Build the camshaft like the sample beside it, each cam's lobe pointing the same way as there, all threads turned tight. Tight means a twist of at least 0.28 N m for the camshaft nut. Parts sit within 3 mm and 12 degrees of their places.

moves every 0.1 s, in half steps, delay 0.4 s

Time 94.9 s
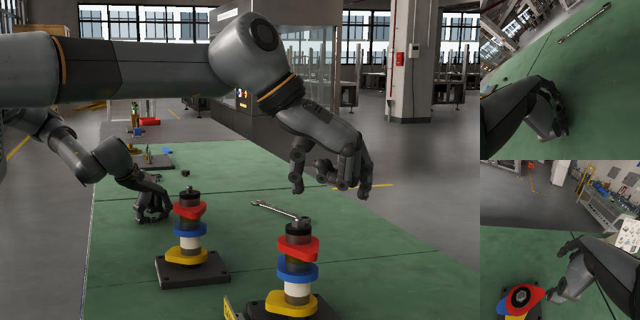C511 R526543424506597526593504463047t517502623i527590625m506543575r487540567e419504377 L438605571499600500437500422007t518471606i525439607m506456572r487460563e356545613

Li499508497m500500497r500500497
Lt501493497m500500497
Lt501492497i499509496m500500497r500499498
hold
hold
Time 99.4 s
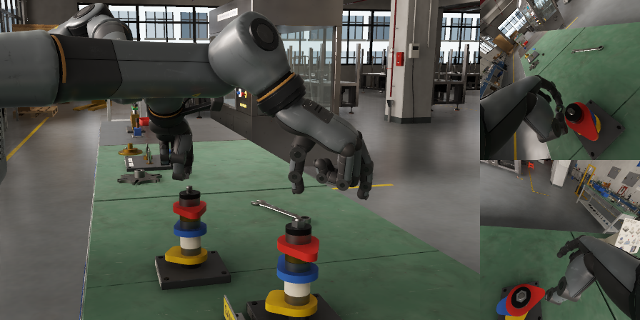C511 R526543424506597526593504463047t517502623i527590625m506543575r487540567e419504377 L468558491500600500503500400006t517469607i525439608m506455564r487458557e418485536

L500506500e495492491
L500506500
L500506500
L500506500
L500508500
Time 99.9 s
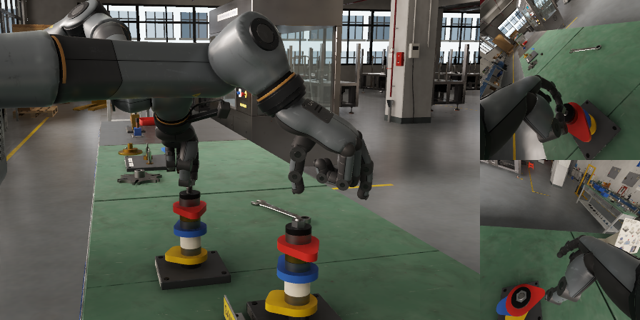C511 R526543424506597525593504463047t517502623i527590625m506543575r487540567e419504377 L470561491500600500503500400006t517469607i525439608m506455564r487458557e417484532

L498510500
L498508500
L500504500
hold
hold
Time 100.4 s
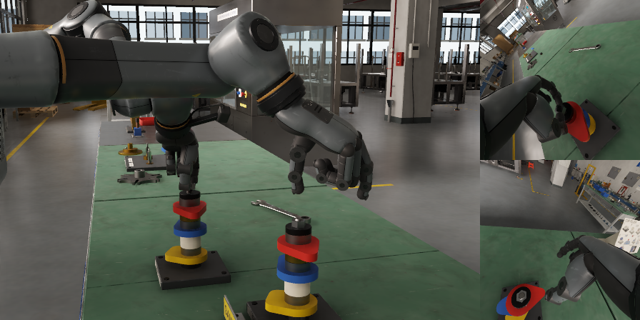C511 R526543424506597525593504463047t517502623i527590625m506543575r487540567e419504377 L470563491500600500503500400006t517469607i525440608m506455564r487458557e417485532

hold
L500504500500516500500t502490496i499511494r500499500
L500504502500534500500t503483493i499516490m500500501
L500502502500552500500t504479490i499519487
L502502502500570500500t504478490i499520487
L504502503500588500500m500500499e484466560
L506502503500602500500
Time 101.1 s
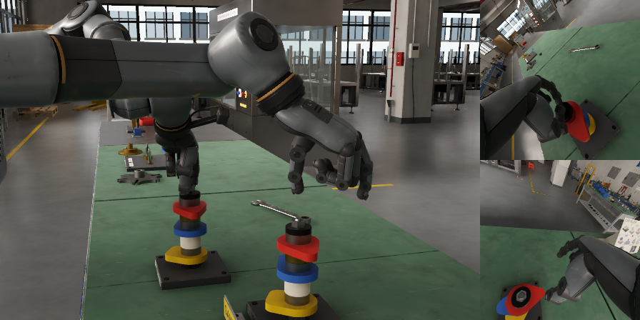C511 R526543424506597526593504463047t517502623i527590625m506543575r487540567e419504377 L470563491501600500499500400006t517470607i525440608m506455564r487458557e417484532

L506502503500610500500e478476588
L506502503500610500500
L506502501500610500500e477500596
L506502501500610500500
L506502499500610500500e477516584
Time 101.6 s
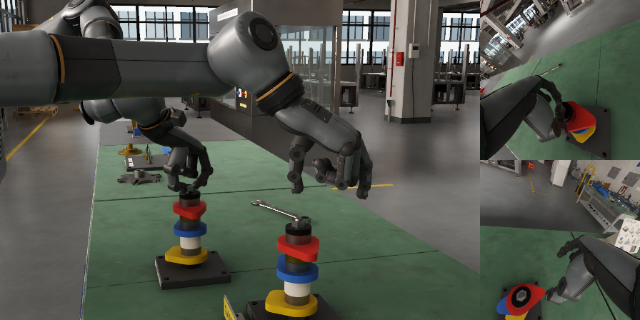C511 R525543424506596526593504463047t517502623i527590625m506543575r487540567e419504377 L470563491501600500435501424006t517469607i525440608m506455564r486457557e414477546

L504502499500606500500
L504502499500588500500e483500534
L502502498500570500500e487486504
L502502498500560500500
L504502499500556500500
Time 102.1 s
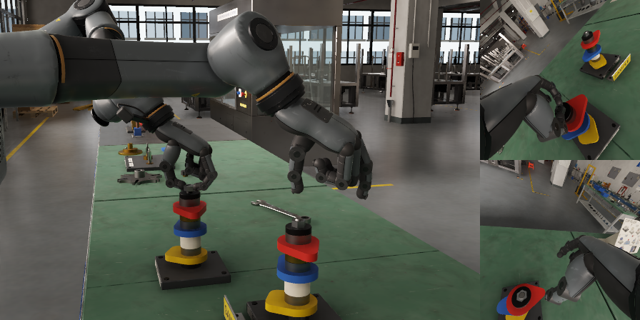C511 R526543424506597526593504463047t517502623i527590625m506543575r487540567e419504377 L471563491500600500401500517006t517469607i525440608m506455563r486457557e408478570

L504502499500558500500e520558533
L502502498500562500500
L502502498500564500500
L502502498500574500500
L500502498500588500500e543592484
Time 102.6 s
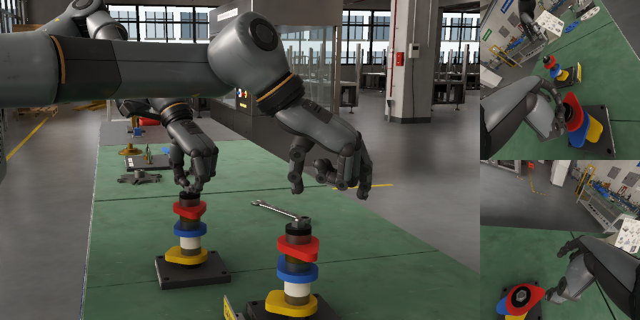C511 R525543424506596526593504463047t517502623i527590625m506543575r487540567e419504377 L471563490500600500438500578006t517469608i525440608m506455563r486457557e407482577

L500502498500598502500
L498502498502606502500e548562426
R502500502 L498502498500610500500
L496502499500610500500e539528392
L496504499500600500500
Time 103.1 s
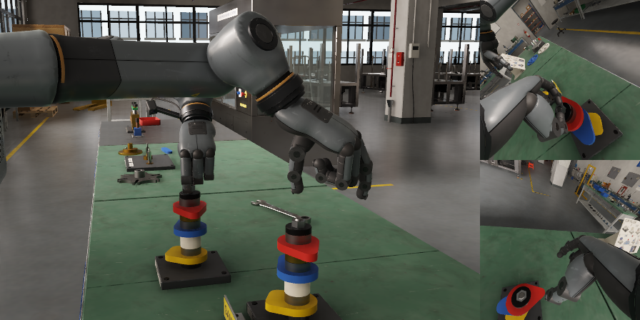C511 R526543424506597525593504463047t517502623i527590625m506543575r487540567e419504377 L471563490500600500503500600005t517469608i525440609m506455563r486457557e417506576

L496504501502580500500
L498502502502552500500
L498502502502524500500
R498500500
hold
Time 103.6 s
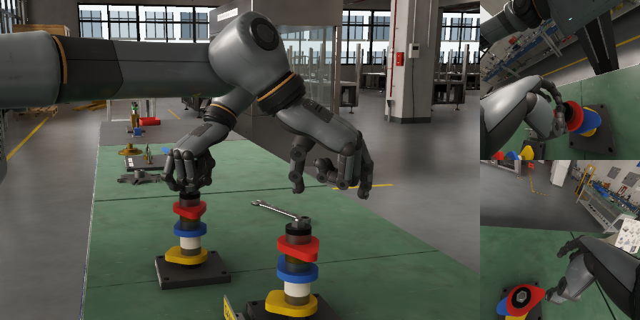C511 R526543424506597525593504463047t517502623i527590625m506543575r487540567e419504377 L471563489499600500583501555005t517469608i525440609m506455563r486457557e425513552

hold
L500500500500498500500t502489495i499511493
L500498500500494500500t501500500i500501500
L500494498500484500500t500501500i500499500e496490516
L500490498500468500500t500502500i500498500
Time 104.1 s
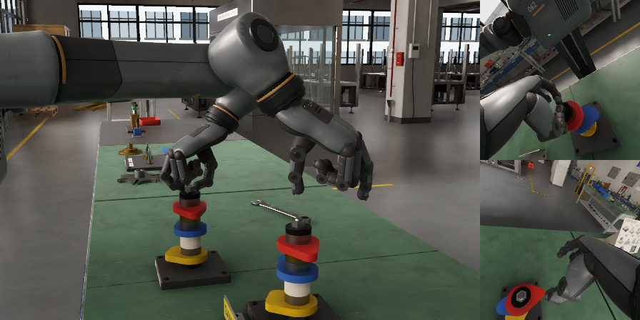C511 R526543424506597526593504463047t517502623i527590625m506543575r487540567e419504377 L470563489499600500592501540005t517469608i525440609m506455563r486457557e425513548

R500498500 L502488498500434500500t500502500i500497500
L504490501500402500500t500503500i500497500e476484606
L503494506500386500500i500496500m500500502r500501501e464468614
L503498506498384500500t500501500m500501506r500501505
L501500504498392500500m500500506r500503507e451444582
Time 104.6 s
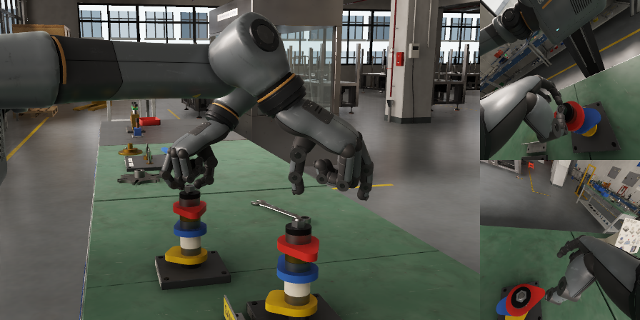C511 R526543424506597526593504463047t517502623i527590625m506543575r487540567e419504377 L471562489499600500582500557008t517471608i525438609m506455563r486457557e425512551

L500498502498398500500m500500506r500502507
L500498502498410500500m500500506r500501505
L498498502496426497500r500500503e462412501
L500500502498436498500m500501504r500500502
L500498502498438500500e464396451
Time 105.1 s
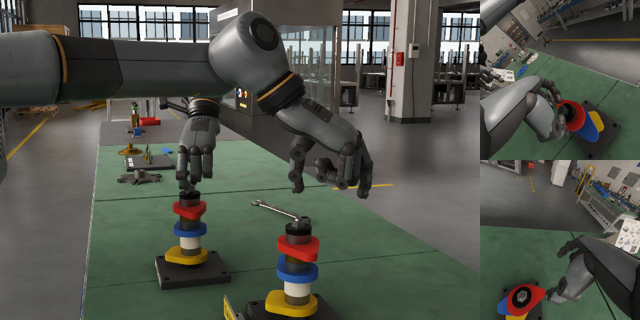C511 R526543425506597525593504463047t517502623i527590625m506543575r487540567e419504377 L472561490499600501495499600012t517473608i526434609m506456569r487459562e416503577

L498500502500440500500m500500501
L498500502500442500500e484456470
L498500502500444500500e505514511
L501500504498442500500e517538524
L501500506498422502500
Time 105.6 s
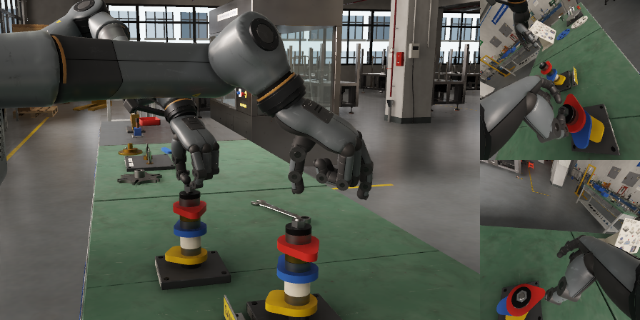C511 R526543424506597525593504463047t517502623i527590625m506543575r487540567e419504377 L472561490500600500435500576012t517473608i526434609m506457575r487460566e406478575

L499500504500398502500
L494500497502386500500
L495500495502384500500e523484402
L496500499502384500500
L496500501502384500500
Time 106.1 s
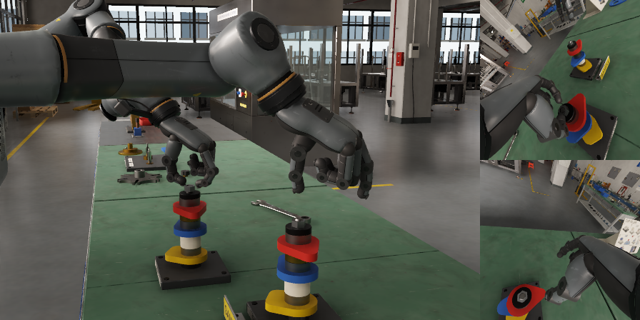C511 R526543425506597525593504463047t517502623i527590625m506543575r487540567e419504377 L471561492499600499402499522012t517473608i526434609m506456575r487460566e406477572

L494502499500384502500e518514397
L492504497500388502500e514518399
L493506495502406502500e513528421
L495512495502428502500e513534447
L496510497500460502500e508522473
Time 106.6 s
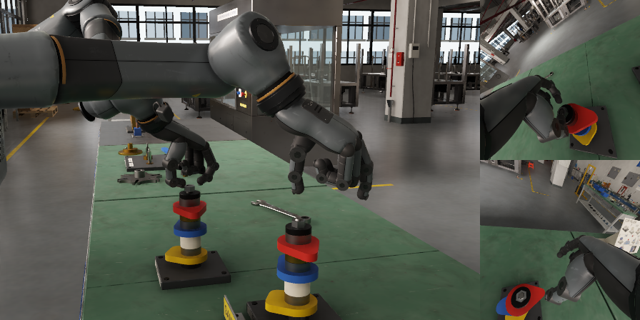C511 R526543424506597525593504463047t517502623i527590625m506543575r487540567e419504377 L471561492500600500443500418012t517474608i526434609m506456575r487460566e413477544

L498504502500486502500
L498500502
hold
Lt501498500i500502500
L500500500500506500500t500495500i499505500
